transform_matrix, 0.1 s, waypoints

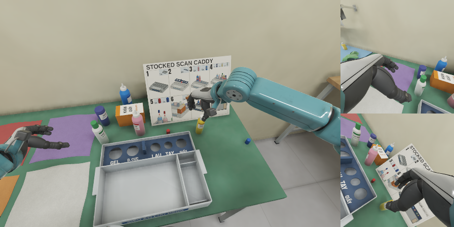R 512 -105 200, 0 0 -100, 83 55 1, 54, tips 15 13 125, 22 81 125, 4 82 126. L 386 363 222, 53 -37 -77, -57 -82 0, 79, tips 15 1 125, 21 -94 126, 4 -94 125. Base. Head 0 49. Camera 115 0 647, 66 0 -75, 0 -100 0
right matrix: -0.553 0.833 0.004 0.512 0.833 0.553 0.003 -0.105 0.000 0.005 -1.000 0.200; gripper: 0.054; thumb: 0.015 0.013 0.125; index: 0.022 0.081 0.125; middle: 0.004 0.082 0.126
left matrix: 0.627 -0.575 0.526 0.386 -0.442 -0.818 -0.368 0.363 0.642 -0.001 -0.767 0.222; gripper: 0.079; thumb: 0.015 0.001 0.125; index: 0.021 -0.094 0.126; middle: 0.004 -0.094 0.125
base: 0.000 0.000 0.000
head: -0.001 0.851

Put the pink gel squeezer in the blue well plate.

right matrix: -0.399 0.917 0.004 0.533 0.917 0.399 0.002 -0.132 0.000 0.005 -1.000 0.202; gripper: 0.055; index: 0.022 0.082 0.125; middle: 0.004 0.081 0.126
left matrix: 0.626 -0.581 0.519 0.386 -0.451 -0.814 -0.367 0.363 0.636 -0.004 -0.772 0.222; gripper: 0.080; thumb: 0.016 0.001 0.124; index: 0.021 -0.093 0.126
head: -0.003 0.851
